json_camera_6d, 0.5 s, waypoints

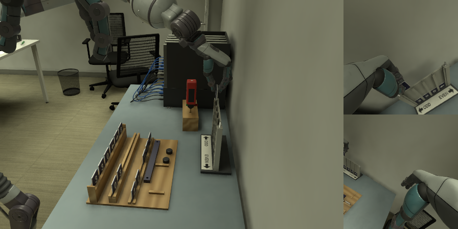R -171 -104 395, 0 88 47, 100 4 -7, 119, tips 21 -14 152, 30 130 154, 6 130 155. L 170 -104 1026, 5 89 46, -99 -3 16, 0, tips 21 -48 153, 29 -69 154, 6 -68 155. Base. Camera 1433, 0 -88 -47
{"right": {"position": [-0.171, -0.104, 0.395], "rotation": [0.084, -0.467, 0.880, 0.996, 0.040, -0.074], "gripper": 0.119, "thumb": [0.021, -0.014, 0.152], "index": [0.030, 0.130, 0.154], "middle": [0.006, 0.130, 0.155]}, "left": {"position": [0.170, -0.104, 1.026], "rotation": [-0.151, 0.464, -0.873, -0.987, -0.030, 0.155], "gripper": 0.000, "thumb": [0.021, -0.048, 0.153], "index": [0.029, -0.069, 0.154], "middle": [0.006, -0.068, 0.155]}, "base": [0.000, 0.000, 0.000]}

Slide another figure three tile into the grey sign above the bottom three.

{"right": {"position": [-0.170, -0.105, 0.395], "rotation": [0.084, -0.468, 0.880, 0.996, 0.039, -0.074], "gripper": 0.119, "thumb": [0.021, -0.014, 0.152], "index": [0.030, 0.130, 0.154], "middle": [0.006, 0.130, 0.155]}, "left": {"position": [0.177, -0.090, 1.037], "rotation": [-0.092, 0.471, -0.877, -0.994, 0.001, 0.105], "gripper": 0.000, "thumb": [0.021, -0.061, 0.149], "index": [0.029, -0.060, 0.151], "middle": [0.006, -0.063, 0.153]}, "base": [0.000, 0.000, 0.000]}
